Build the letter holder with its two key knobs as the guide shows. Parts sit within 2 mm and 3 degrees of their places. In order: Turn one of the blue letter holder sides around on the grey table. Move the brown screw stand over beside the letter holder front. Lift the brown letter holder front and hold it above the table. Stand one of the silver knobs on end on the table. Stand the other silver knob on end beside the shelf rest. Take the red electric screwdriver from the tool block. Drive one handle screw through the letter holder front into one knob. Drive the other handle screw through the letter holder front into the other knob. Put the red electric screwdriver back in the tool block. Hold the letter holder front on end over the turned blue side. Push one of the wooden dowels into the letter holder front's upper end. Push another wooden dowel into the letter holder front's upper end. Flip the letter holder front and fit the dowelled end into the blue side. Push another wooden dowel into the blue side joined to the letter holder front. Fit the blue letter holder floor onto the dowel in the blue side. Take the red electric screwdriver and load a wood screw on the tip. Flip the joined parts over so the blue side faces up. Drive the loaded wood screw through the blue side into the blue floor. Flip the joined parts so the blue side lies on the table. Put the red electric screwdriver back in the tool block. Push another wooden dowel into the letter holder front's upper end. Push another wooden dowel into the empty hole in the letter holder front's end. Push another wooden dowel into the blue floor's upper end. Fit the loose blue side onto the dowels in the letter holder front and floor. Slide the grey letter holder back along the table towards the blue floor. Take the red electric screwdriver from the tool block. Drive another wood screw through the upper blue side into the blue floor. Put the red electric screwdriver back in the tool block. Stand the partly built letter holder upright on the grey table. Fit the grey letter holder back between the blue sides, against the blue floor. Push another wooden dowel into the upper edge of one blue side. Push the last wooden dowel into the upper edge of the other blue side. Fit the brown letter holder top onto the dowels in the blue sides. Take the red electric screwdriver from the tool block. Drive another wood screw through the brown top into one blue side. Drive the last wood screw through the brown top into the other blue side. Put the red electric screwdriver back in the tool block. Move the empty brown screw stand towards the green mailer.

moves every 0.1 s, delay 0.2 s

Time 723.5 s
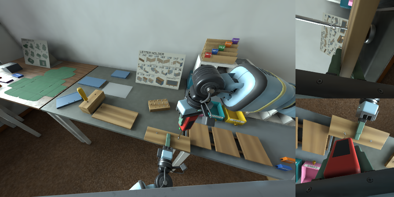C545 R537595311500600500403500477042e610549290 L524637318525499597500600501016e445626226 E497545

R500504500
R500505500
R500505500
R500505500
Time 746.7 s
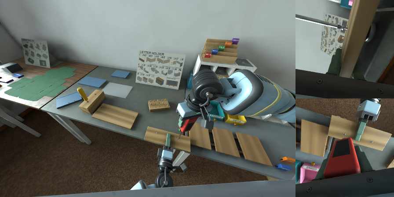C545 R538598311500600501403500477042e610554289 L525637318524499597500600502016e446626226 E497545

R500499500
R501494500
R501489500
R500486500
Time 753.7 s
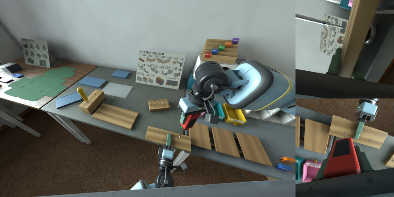C545 R538592311500600500403500477042e611548289 L525637318525499597500600501016e446626226 E497545

R500505500
R500505499
R500504499
R500504500
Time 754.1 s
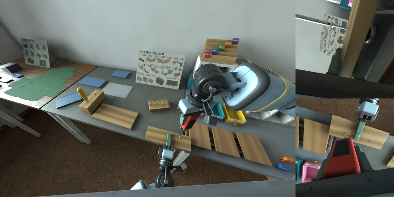C545 R538594311500600500403500477042e611549289 L525637318525499597500600501016e446626226 E497545

R500505500
R500505500
R500505500
R500505500
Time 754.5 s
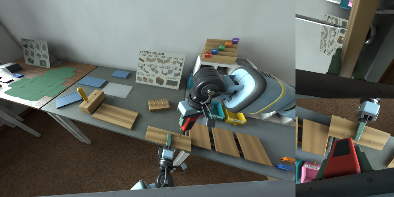C545 R538597311500600500403500477042e611551288 L525637318525499597500600501016e446626226 E497545

R500504500
R500499500
hold
hold
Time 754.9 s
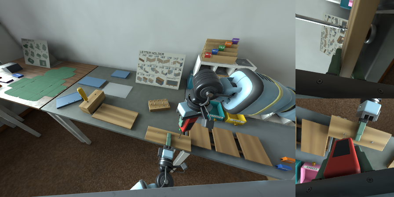C545 R538598311500600500403500477042e611551289 L525637318525499597500600501016e446626226 E497545

hold
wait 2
R500500500
R501502499
R501504499
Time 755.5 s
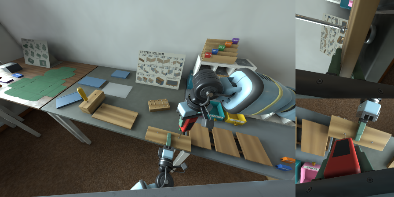C545 R538598311500600500403500477042e611551288 L525637318525499597500600501016e446626226 E497545

R501505500
hold
hold
hold
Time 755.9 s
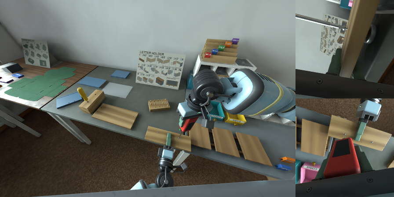C545 R538598311500600500403500477042e611551288 L525637318525499597500600501016e446626226 E497545

hold
hold
R500505500
hold
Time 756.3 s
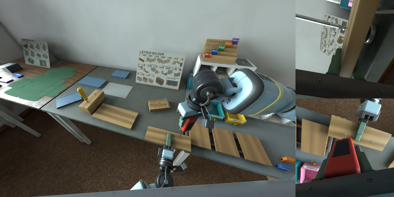C545 R538598311500600500403500477042e611551288 L525637318525499597500600501016e446626226 E497545

R501506500
R501505500
hold
hold
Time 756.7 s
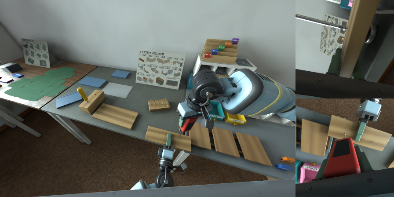C545 R538598311500600500403500477042e611551289 L525637318525499597500600501016e446626226 E497545

hold
R501505500
hold
hold
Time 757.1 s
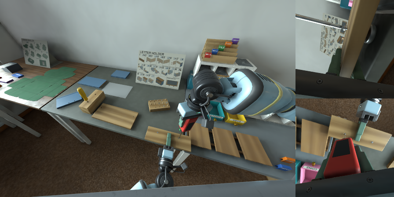C545 R538599311500600500403500477042e611551288 L525637318525499597500600501016e446626226 E497545

hold
hold
R500505500
hold
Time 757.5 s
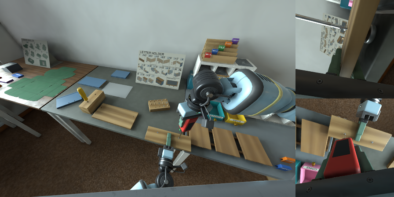C545 R538599311500600500403500477042e611551288 L525637318525499597500600501016e446626226 E497545

R501505500
R501506500
hold
R501505500
